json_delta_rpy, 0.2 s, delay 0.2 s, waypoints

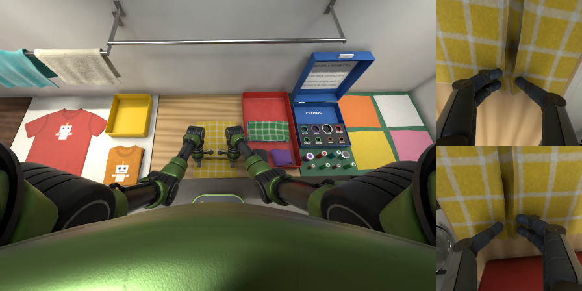R 386 -80 16, 2 0 -100, 100 1 2, 21, tips 0 -18 144, 12 20 146, -12 20 146. L 388 112 16, 3 1 -100, -100 -1 -3, 21, tips 0 19 144, 12 -20 146, -12 -20 146. Base. Head 0 69. Camera 86 0 1016, 36 0 -93, 0 -100 0

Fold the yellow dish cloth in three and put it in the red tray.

{"right": {"position": {"x": -0.4, "y": -1.2, "z": -3.5}, "rotation": {"roll": -0.2, "pitch": -0.3, "yaw": -0.4}, "grip": 0.00, "thumb": {"thumb_x": 0.0, "thumb_y": 16.9, "thumb_z": -7.0}, "index": {"index_x": 0.0, "index_y": -14.9, "index_z": -4.9}, "middle": {"middle_x": 0.0, "middle_y": -14.5, "middle_z": -4.9}}, "left": {"position": {"x": -0.8, "y": 1.0, "z": -3.8}, "rotation": {"roll": -0.4, "pitch": 0.1, "yaw": 0.0}, "grip": 0.00, "thumb": {"thumb_x": 0.0, "thumb_y": -16.8, "thumb_z": -6.2}, "index": {"index_x": 0.0, "index_y": 14.0, "index_z": -5.1}, "middle": {"middle_x": 0.0, "middle_y": 14.0, "middle_z": -5.1}}, "base": {"forward": 0.0, "left": 0.5, "turn_left": 0.0}, "head": {"pan": 0.1, "tilt": -0.1}}
